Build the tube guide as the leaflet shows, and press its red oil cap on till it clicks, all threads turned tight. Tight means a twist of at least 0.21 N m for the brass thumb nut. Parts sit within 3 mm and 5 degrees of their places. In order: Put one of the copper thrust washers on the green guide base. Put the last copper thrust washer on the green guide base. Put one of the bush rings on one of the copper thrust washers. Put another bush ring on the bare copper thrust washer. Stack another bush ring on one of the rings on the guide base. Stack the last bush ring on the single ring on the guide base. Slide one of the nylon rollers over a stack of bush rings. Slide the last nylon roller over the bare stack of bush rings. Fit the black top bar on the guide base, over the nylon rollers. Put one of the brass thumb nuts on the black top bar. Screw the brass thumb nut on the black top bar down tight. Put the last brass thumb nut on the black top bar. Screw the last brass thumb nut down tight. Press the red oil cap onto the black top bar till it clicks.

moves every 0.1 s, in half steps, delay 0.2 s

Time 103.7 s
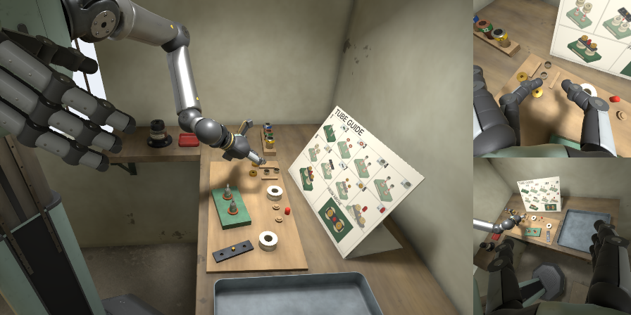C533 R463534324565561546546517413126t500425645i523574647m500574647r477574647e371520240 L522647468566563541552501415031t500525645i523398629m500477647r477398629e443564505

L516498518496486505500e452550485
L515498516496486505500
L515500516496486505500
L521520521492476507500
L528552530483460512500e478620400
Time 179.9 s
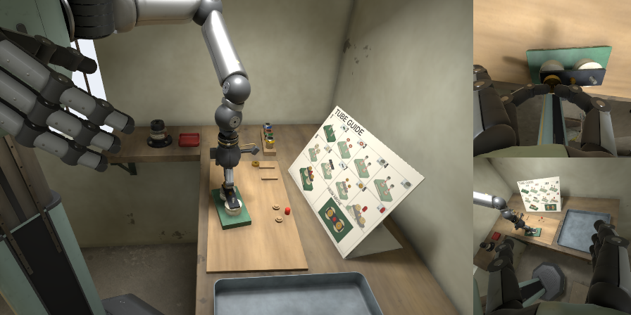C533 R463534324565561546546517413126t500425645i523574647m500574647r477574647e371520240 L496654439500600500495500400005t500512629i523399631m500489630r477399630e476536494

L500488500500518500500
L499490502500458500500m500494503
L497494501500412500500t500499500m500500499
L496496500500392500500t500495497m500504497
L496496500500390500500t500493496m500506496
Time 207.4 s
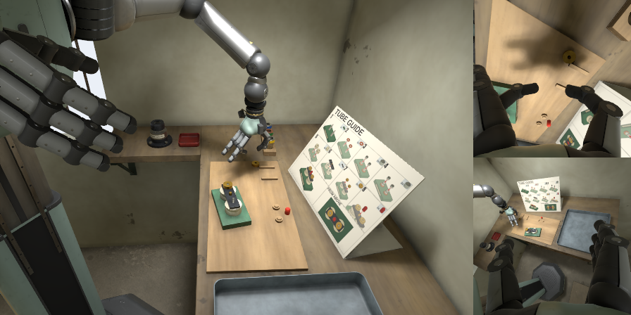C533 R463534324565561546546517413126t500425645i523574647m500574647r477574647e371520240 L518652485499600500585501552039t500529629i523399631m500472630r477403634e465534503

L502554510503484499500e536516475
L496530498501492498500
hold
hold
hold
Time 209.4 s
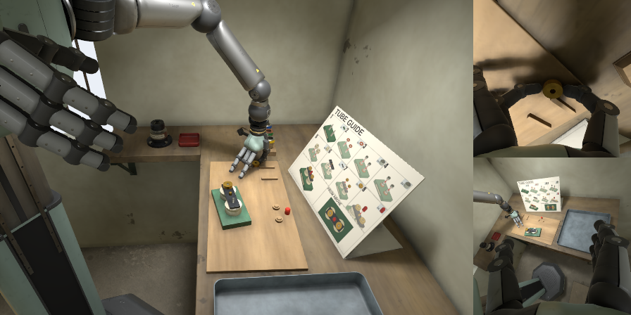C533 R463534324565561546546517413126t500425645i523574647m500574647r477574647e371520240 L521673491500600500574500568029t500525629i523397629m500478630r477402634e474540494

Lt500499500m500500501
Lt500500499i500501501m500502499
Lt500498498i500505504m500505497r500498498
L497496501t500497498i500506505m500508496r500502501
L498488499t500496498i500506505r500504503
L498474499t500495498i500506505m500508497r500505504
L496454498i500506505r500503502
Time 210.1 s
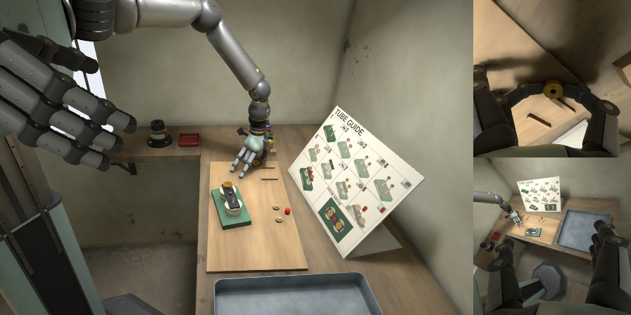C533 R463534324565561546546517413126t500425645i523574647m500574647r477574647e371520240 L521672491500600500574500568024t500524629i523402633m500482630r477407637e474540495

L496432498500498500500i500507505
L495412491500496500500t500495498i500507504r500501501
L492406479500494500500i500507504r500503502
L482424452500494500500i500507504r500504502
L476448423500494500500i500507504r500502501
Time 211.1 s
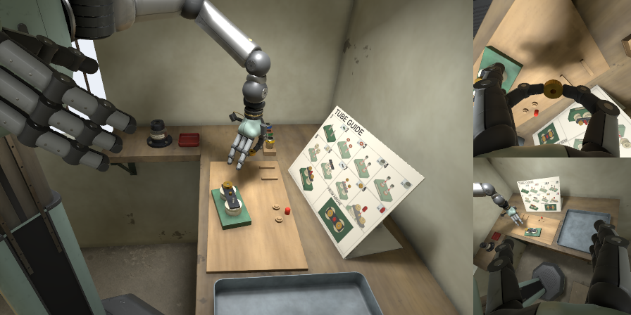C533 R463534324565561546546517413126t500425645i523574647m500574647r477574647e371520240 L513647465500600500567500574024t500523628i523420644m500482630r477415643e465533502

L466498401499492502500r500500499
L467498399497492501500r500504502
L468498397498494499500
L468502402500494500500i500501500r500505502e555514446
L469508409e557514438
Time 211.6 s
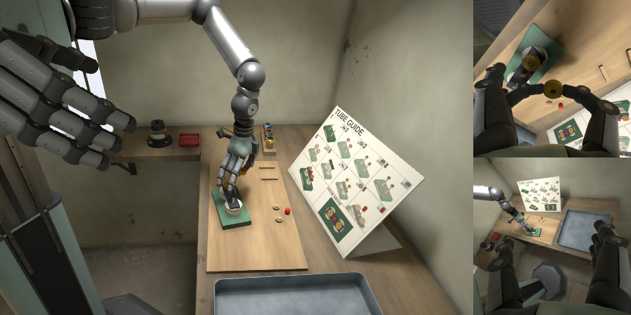C533 R463534324565561546546517413126t500425645i523574647m500574647r477574647e371520240 L505647437500600500561500579024t500523628i523421645m500482630r477418643e476536493

L477520435500496500500e544516447
L485528460r500502501e529518460
L491518485e513512482
Le506500492
L497498501
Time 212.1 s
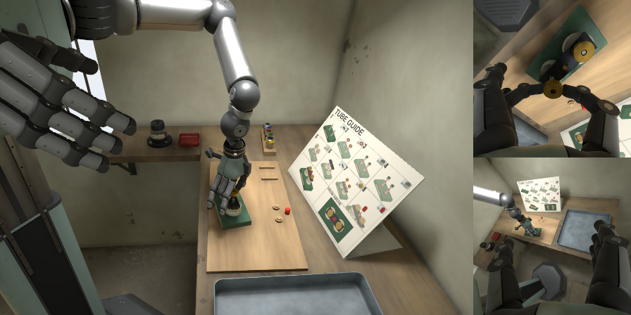C533 R463534323565561546546517413126t500425645i523574647m500574647r477574647e371520240 L500652422500600500559500581024t500523628i523422645m500482630r477422645e486540482

hold
L498500499
L500502500498500499500
L500506500497500497500
L499510502
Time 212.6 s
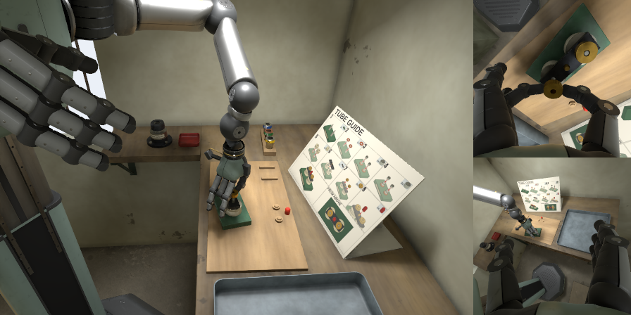C533 R463534324565561546546517413126t500425645i523574647m500574647r477574647e371520240 L500652422500600499559500581024t500523628i523422645m500482630r477423645e486539482

L497512501
L498514499
L498514499
hold
L497502501
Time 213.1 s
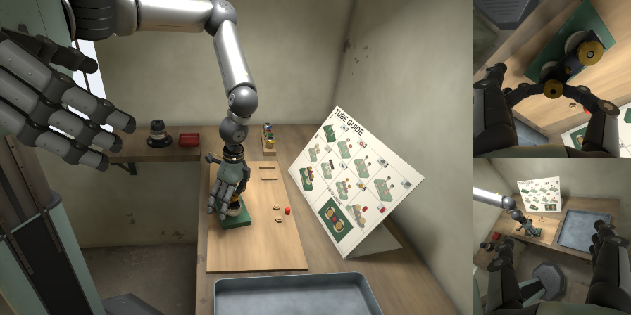C533 R463534324565561546546517413126t500425645i523574647m500574647r477574647e371520240 L501656422501600499559500581024t500523628i523422645m500482630r477423645e486541482

hold
hold
L497498501500548500500
L497498501500596500500
L497500501500614500500
L499500502499618497500
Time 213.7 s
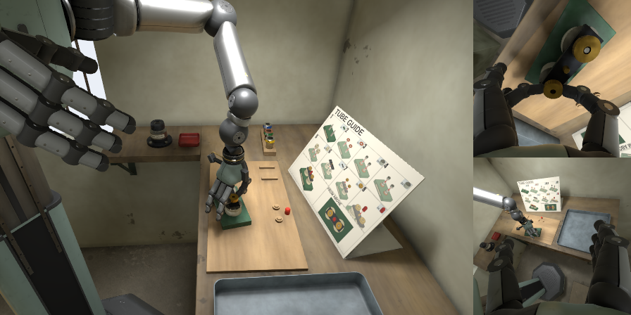C533 R463534324565561546546517413126t500425645i523574647m500574647r477574647e371520240 L500657422501600498583500556024t500523628i523422645m500482630r477423645e486541482

L499498502499618497500e508488493
L498498499500608500500
L498500499500568500500
hold
L498498499
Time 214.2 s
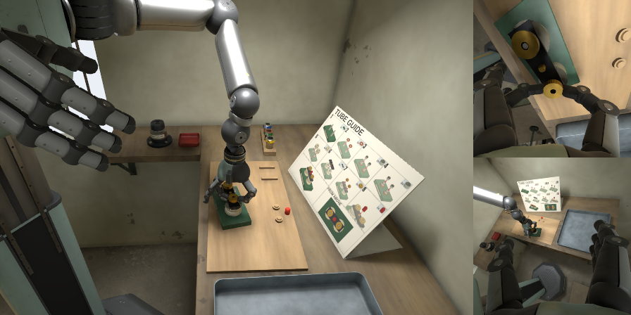C533 R463534324565561546546517413126t500425645i523574647m500574647r477574647e371520240 L500657422499600498594501465024t500523628i523422645m500482630r477423645e487539481

L498498499500500500500
hold
Lt500496499m500506498
Lt500499500m500502500
L498496499t500501500m500500501
Lm500499500
L497496501
L497496501t500501500m500499499
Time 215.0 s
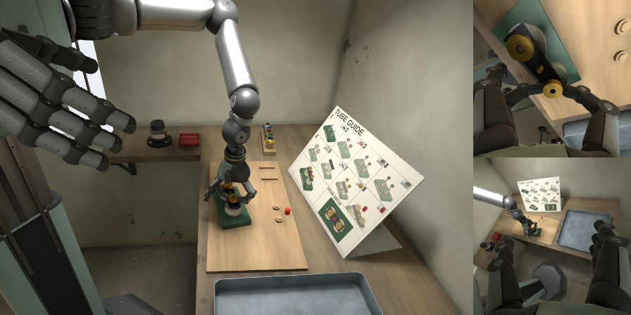C533 R463534324565561546546517413126t500425645i523574647m500574647r477574647e371520240 L500656422499600498593501464026t500524629i523422645m500480631r477423645e487539481

L497494501t500504500m500497499
L498490499503500499500t500506500i500492496m500494499r500492496
L498484499503500497500t500505500i500486492m500494500r500486492
L498480499t500502500i500484490r500486492
L497478501503500499500i500487491m500498501r500487491
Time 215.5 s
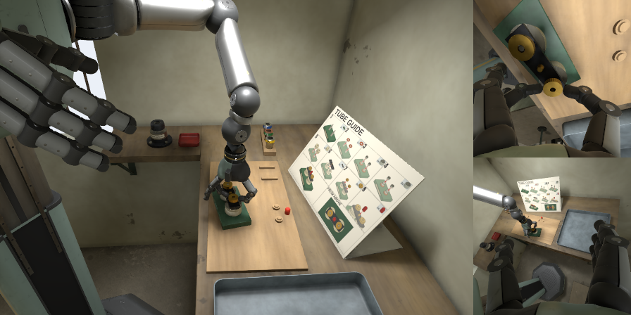C533 R463534324565561546546517413126t500425645i523574647m500574647r477574647e371520240 L501655422499600499593500464034t500528628i523419644m500476630r477420644e487538481

L497484501503500499500i500490493r500489492
Li500493495r500491494
Li500495497
Li500495496r500495496
L498498499500492500500t500498501m500502500
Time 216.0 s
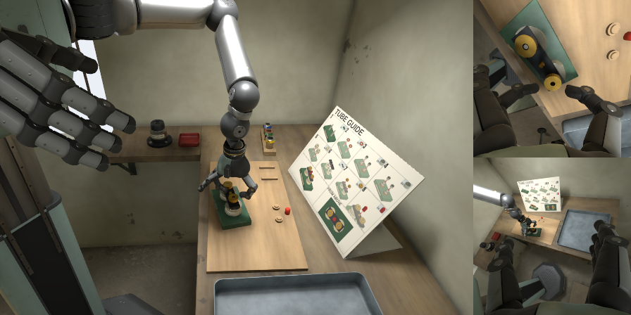C533 R463534324565561546546517413126t500425645i523574647m500574647r477574647e371520240 L500651422500600501593500464038t500529628i523401632m500473631r477401632e487537481

L496500498500452500500t500494501m500505500
L496500498499410502500t500491501m500509500
L498500499499390502500t500489500m500511500
L498500499500384500500t500490500m500512500e500504500
L498498499500386500500t500492500m500505500
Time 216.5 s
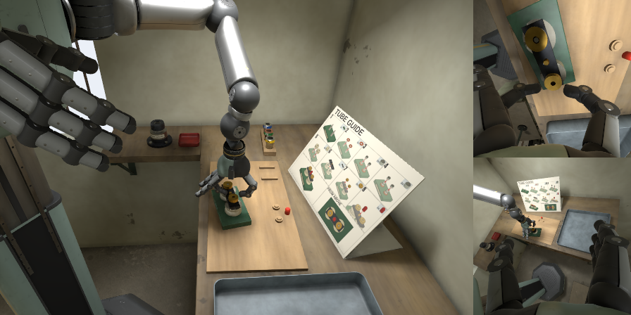C533 R463534324565561546546517413126t500425645i523574647m500574647r477574647e371520240 L500652422499600500600501508027t500523629i523400631m500479631r477400631e487539482

L498498499500386500500t500494500m500505500
L497500501500384500500t500500497i500499499m500508496r500499499
L497498501500384500500t500503499i500497498m500502500r500497498e502500495
L500498500500386500500t500500499
L501498498500386500500t500498499i500498498m500503499
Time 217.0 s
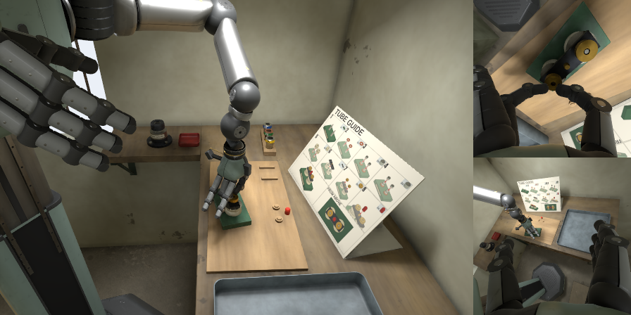C533 R463534324565561546546517413126t500425645i523574647m500574647r477574647e371520240 L500652422500600500539500592007t500515629i523400632m500490629r477400632e486540482

L497500501499386502500t500491495i500503502m500513492r500502502
L499498502499386502500t500497500i500499499m500499500r500499499
L499498502500386500500
L497498501500384500500e502502496
L497498501500384500500m500496502r500497497
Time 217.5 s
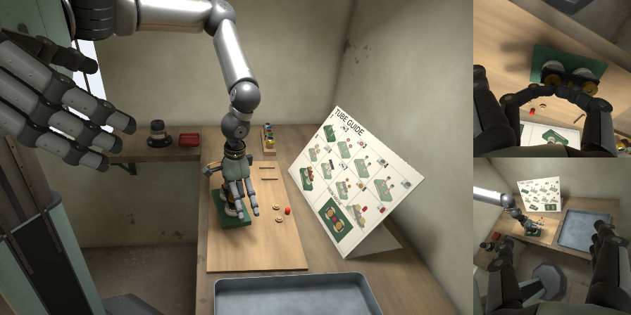C533 R463534324565561546546517413126t500425645i523574647m500574647r477574647e371520240 L501652422500600500438500579000t500512627i523400631m500495627r477399630e485541483

L498498499500392500500
L497498501500434500500
L497498501500476500500
hold
hold
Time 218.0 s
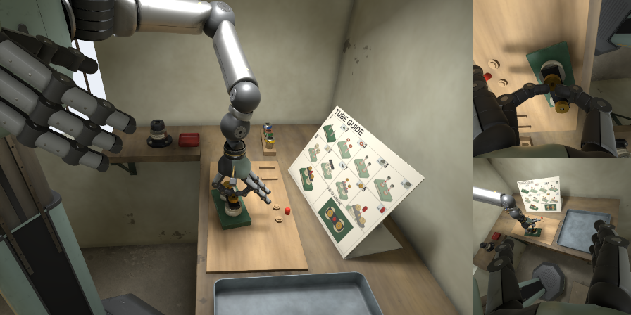C533 R463534324565561546546517413126t500425645i523574647m500574647r477574647e371520240 L501652422500600500400500506006t500513629i523398629m500489630r477399631e485542483

L498512499
L498522499499510502500
L497516501499548502500
L499510502500590500500e509496491
L499508502501608498500m500500502
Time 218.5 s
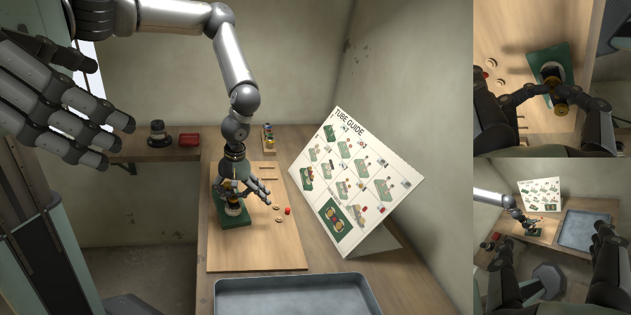C533 R463534324565561546546517413126t500425645i523574647m500574647r477574647e371520240 L501654422500600500401500513006t500513628i523398629m500489629r477399631e485543483

L499508502501612498500m500501501r500498498
L499508502500614500500t500497500i500504503m500504499r500501500
L499508502500616500500t500496499i500506505m500507497r500504503
L499508502500616500500i500506505m500506497r500506505e507498490
L499506502501614498500t500497500i500506505m500504499r500506504e509492491
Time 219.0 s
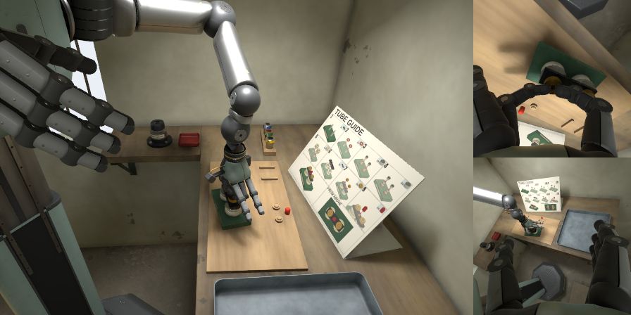C533 R463534324565561546546517413126t500425645i523574647m500574647r477574647e371520240 L501654422500600500458500591003t500512627i523399630m500491629r477401633e486542482

L500506500499614497500t500500502i500506505m500500501r500504503
L500504500498614499500i500507505m500499502r500502501
L500504500500616500500t500502503i500507504m500498503r500502501
L500504500500614500500i500503502m500497503r500498499e508492493
L499506502500614500500t500503503r500499499
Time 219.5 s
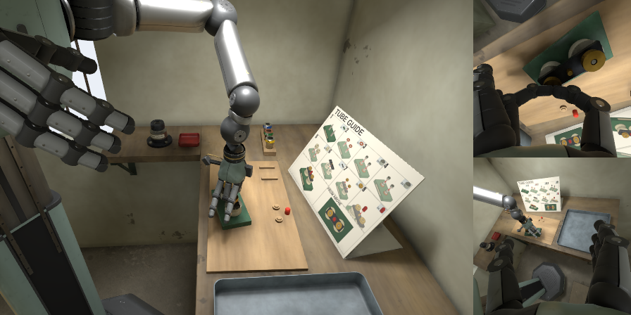C533 R463534324565561546546517413126t500425645i523574647m500574647r477574647e371520240 L501654422500600500559500581000t500509625i523408638m500494627r477409639e487540481

L499506502501616498500i500496498m500496503r500498498
L499506502501614498500i500495497r500497497
L499506502500614500500i500495496r500495497e506496492
L498506504500614500500i500496496r500495496
L498506504500616500500i500495496r500496497
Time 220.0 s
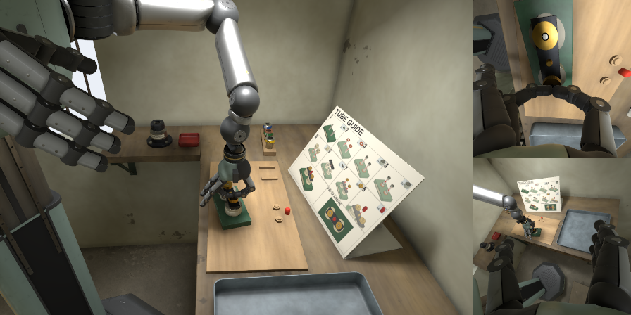C533 R463534324565561546546517413126t500425645i523574647m500574647r477574647e371520240 L501654422500600500599500489000t500509626i523406637m500493627r477407637e488538480

L498506504500616500500i500496497r500497498e508494488
L498506504500616500500i500497498r500497498
L499506502500614500500i500499499
L499506502499614497500t500503503m500497503r500498498e499504502
L499506502499614497500
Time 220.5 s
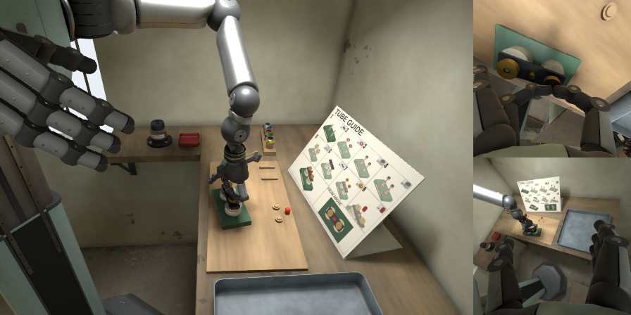C533 R463534324565561546546517413126t500425645i523574647m500574647r477574647e371520240 L501654422500600500538500407000t500509626i523401633m500493628r477401632e489536479

L498504504500606500500i500499499
L498494504502568501500
L498484504500518500500
L498484504500458500500
L497490501500412500500t500501501i500497498m500498501r500496496
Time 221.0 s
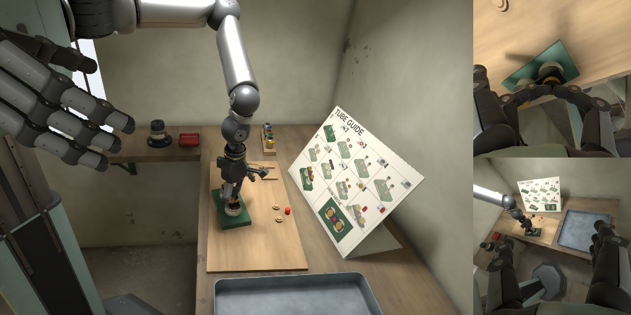C533 R463534324565561546546517413126t500425645i523574647m500574647r477574647e371520240 L501654422500600500458500409003t500511628i523400632m500491630r477402633e488536480

L495496502500392500500m500499500
L496498500500390500500t500501500e500504500
L498500499500390500500
L499500497500390500500r500493494
L496498498499390502500
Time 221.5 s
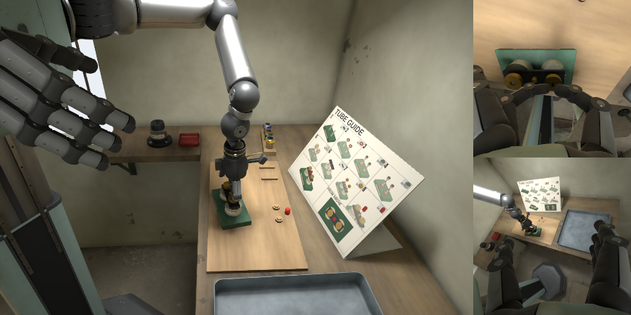C533 R463534324565561546546517413126t500425645i523574647m500574647r477574647e371520240 L501652422500600500540500408005t500512629i523397629m500489630r477402633e487537481

L496498500499390502500r500496496e502502496
L496498500502390501500
L498498499502388501500
L498500499500390500500r500497497
L498500499500390500500r500496496
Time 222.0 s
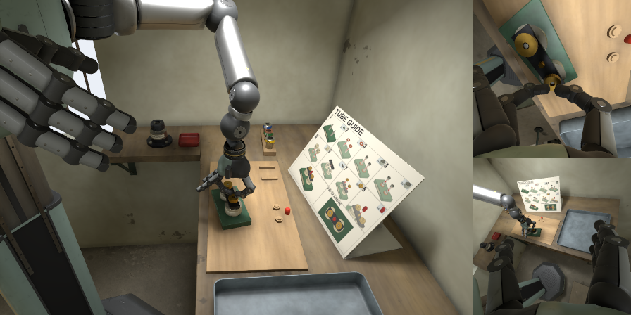C533 R463534324565561546546517413126t500425645i523574647m500574647r477574647e371520240 L501652422500600500599500488006t500513629i523397629m500489630r477400632e487539481

L498498499500390500500r500496496e502504496
L500498500500390500500r500496496
L498498499500390500500r500496496
L498498499500392500500r500496496e502504496
L498498499500390500500
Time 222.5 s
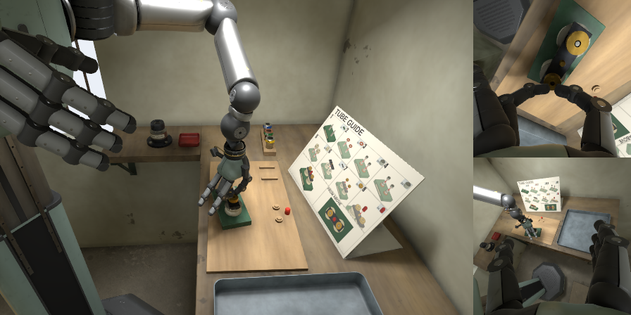C533 R463534324565561546546517413126t500425645i523574647m500574647r477574647e371520240 L501652422500600501561500579006t500513629i523397629m500489630r477401633e486540482

L500500500499388502500
L499500502499388502500
L497498501500390500500r500496496e501502498
L497498501500390500500
L498498499500392500500
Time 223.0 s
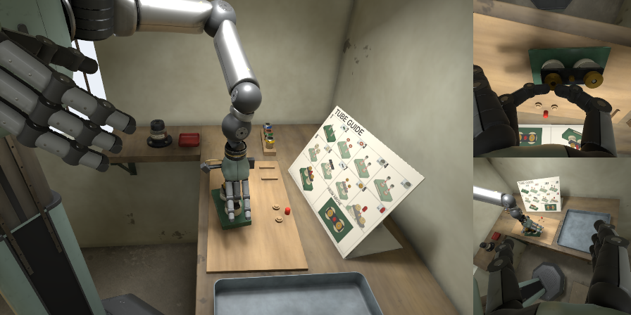C533 R463534324565561546546517413126t500425645i523574647m500574647r477574647e371520240 L501652422499600500462500593006t500513629i523397629m500489630r477402633e486541482

L497498501500390500500
L499498502500396500500r500496496
L497498501500436500500
L497498501500478500500
L498498499
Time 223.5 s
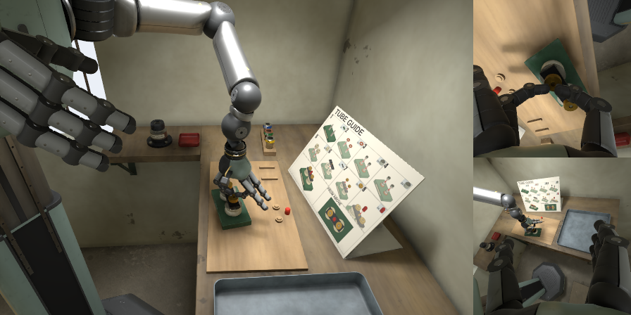C533 R463534324565561546546517413126t500425645i523574647m500574647r477574647e371520240 L501652422500600500402500522006t500513629i523397629m500489630r477402633e485543483

Lr500496496
L498500499e505498494
L497512501e507500490
L496524500500508500500
L496518500500546500500r500496496
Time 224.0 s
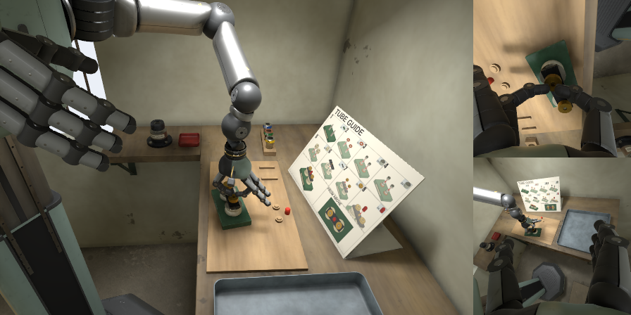C533 R463534324565561546546517413126t500425645i523574647m500574647r477574647e371520240 L501653422500600500402500518006t500513629i523397629m500489630r477402633e485542483

L497512501500586500500
L497512501500606500500m500499502
L497512501500610500500t500501503e508496493
L497512501500612500500m500499503
L499512502500610500500
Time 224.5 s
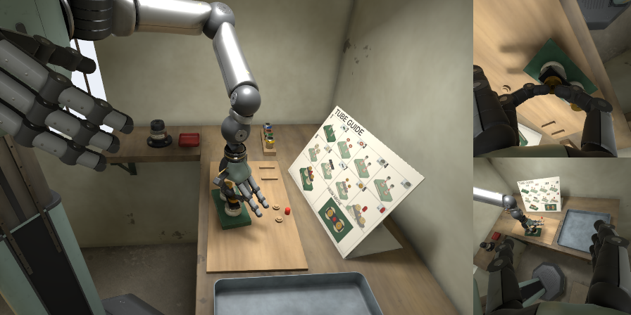C533 R463534324565561546546517413126t500425645i523574647m500574647r477574647e371520240 L501654422500600500431500572006t500513627i523397629m500489629r477403634e486542482

L499512502500610500500t500501504m500499504
L499512502500610500500
L501512503500610500500e508494493
L501512503500610500500t500501504m500498504
L501512503501610498500r500496496
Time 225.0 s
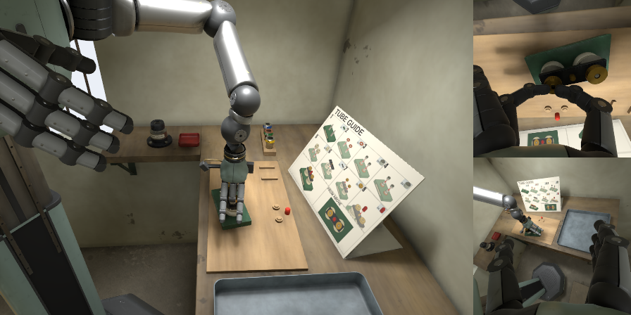C533 R463534324565561546546517413126t500425645i523574647m500574647r477574647e371520240 L501654422500600500526500597005t500513628i523397629m500490630r477403634e487541481

L501514503498612499500
L502514501500610500500t500502504
L502514501500610500500m500498504e510494487
L502514501500610500500
L500514500500610500500t500503504r500496497
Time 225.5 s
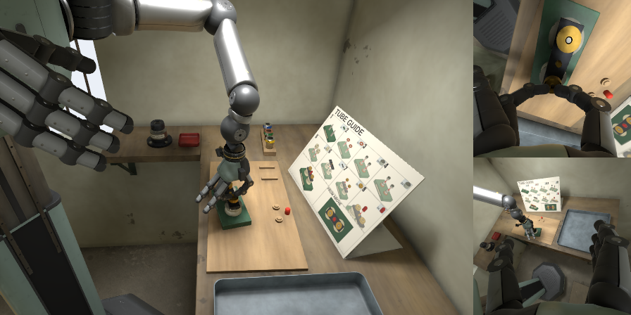C533 R463534324565561546546517413126t500425645i523574647m500574647r477574647e371520240 L501654422500600500596500528005t500512628i523397629m500489630r477403634e488539480

L500514500501610498500
L500514500500612500500t500504504
L500514500500610500500r500496496e509494489
L500514500500612500500t500505504
L500514500500610500500r500496497
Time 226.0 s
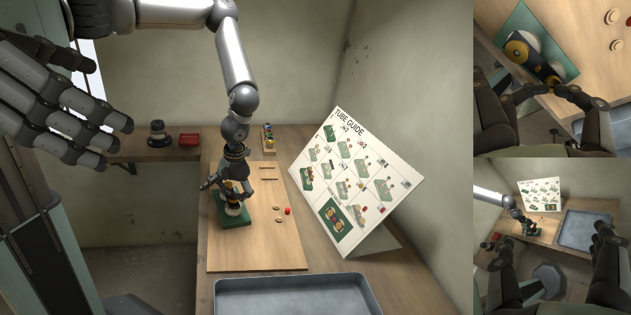C533 R463534324565561546546517413126t500425645i523574647m500574647r477574647e371520240 L501654422500600500574500433005t500511629i523397629m500488630r477401632e488537479

L500514500498610499500t500506504e499512497
L500514500498612499500
L500514500498610499500m500499504
L498514499500610500500t500506504
L498512499500604500500t500506504
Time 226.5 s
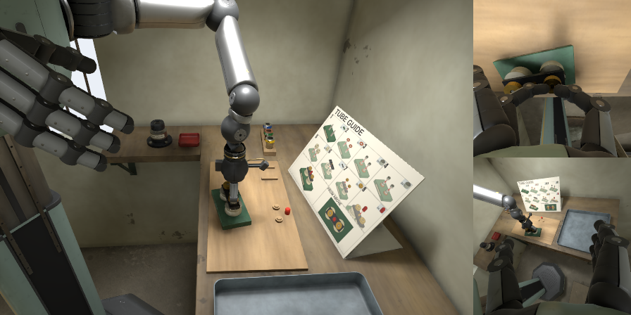C533 R463534324565561546546517413126t500425645i523574647m500574647r477574647e371520240 L501654422500600500481500402005t500512629i523397629m500489630r477397629e488537480

L498500499500566500500t500506504
L500488500500516500500t500506504
L498488499500458500500e500496500
L496494500500412500500t500499499m500500499e500500500
L495496502500392500500t500496497m500501497
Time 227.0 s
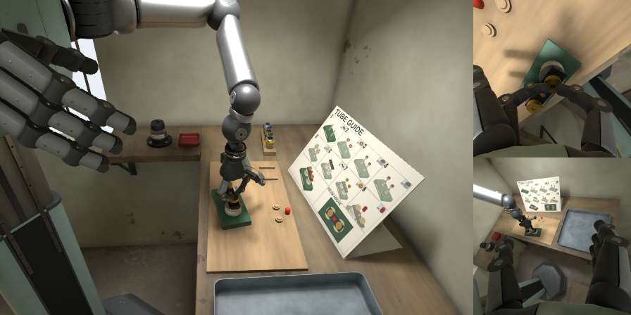C533 R464534324565561546546517413126t500425645i523574647m500574647r477574647e371520240 L502653422500600500434500425011t500517632i523397629m500488634r477397629e488536480

L497498503500388500500
L497498501500388500500
L498500499500388500500m500500499e502504496
L498500499500388500500
L498498499500388500500
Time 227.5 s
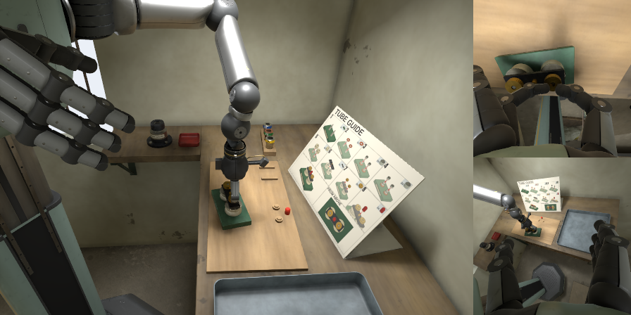C533 R463534324565561546546517413126t500425645i523574647m500574647r477574647e371520240 L501652422500600500528500404007t500514630i523397629m500489631r477397629e487537481

L496498500500388500500
L496498500500386500500e502504495
L498500499499386502500
L499500497499388502500
L498500499502388501500
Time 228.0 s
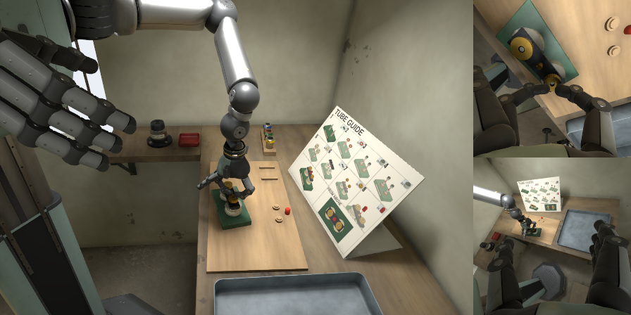C533 R463534324565561546546517413126t500425645i523574647m500574647r477574647e371520240 L501652422501600500597499477007t500513629i523397629m500489631r477397629e487539482

L498498499502388501500
L498498499500388500500e501504498
L498498499500388500500
L498498499500388500500
L497500501500388500500e502502496
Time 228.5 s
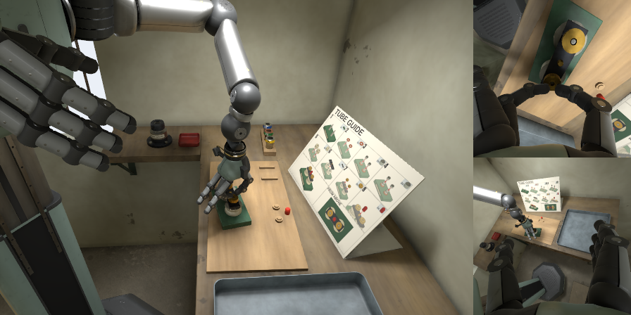C533 R463534324565561546546517413126t500425645i523574647m500574647r477574647e371520240 L501652422500600500568500574007t500513629i523397629m500489631r477397629e486540482

L499498502500388500500
L500498500499390502500
L498498499499388502500
L497498501500388500500
L497498501500388500500e501502498
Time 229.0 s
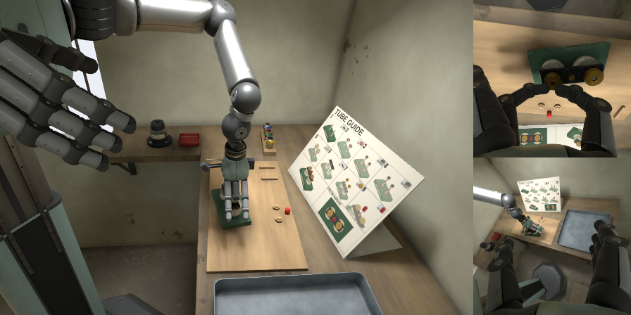C533 R463534324565561546546517413126t500425645i523574647m500574647r477574647e371520240 L501652422499600500469500595007t500513629i523397629m500489631r477397629e486542482

L497500501500388500500
L500498500500390500500
L497498501500396500500
L497498501500434500500
L497500501
